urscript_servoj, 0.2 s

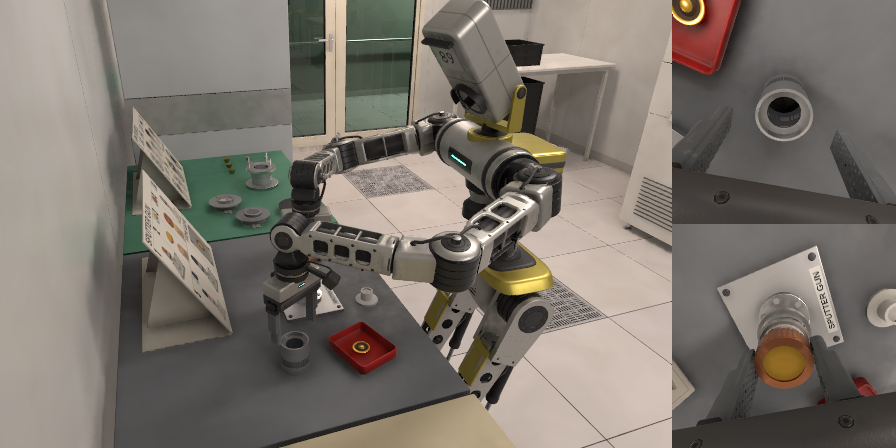R joints 79 6 -73 73 -106 101 157, 487 12 126, 0 0 -100, -100 6 0, 47. L joints 81 34 -77 68 -100 94 159, 557 234 104, 0 0 -100, 81 59 0, 89. Torso joints 432. Base. Camera 680 1051 740, -22 -87 -45, -97 24 0
servoj([1.3745, 0.1025, -1.2738, 1.2711, -1.8474, 1.7699, 2.7389]) # right
rq_move(147) # right
servoj([1.4053, 0.5958, -1.3506, 1.1895, -1.7454, 1.6343, 2.7750]) # left
rq_move(49) # left
set_torso([0.432])
set_base([0.000, 0.000, 0.0000])

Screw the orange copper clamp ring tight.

servoj([1.3959, 0.1096, -1.3069, 1.2720, -1.8150, 1.7465, 2.2913]) # right
rq_move(117) # right
set_base([0.000, 0.000, -0.0001])
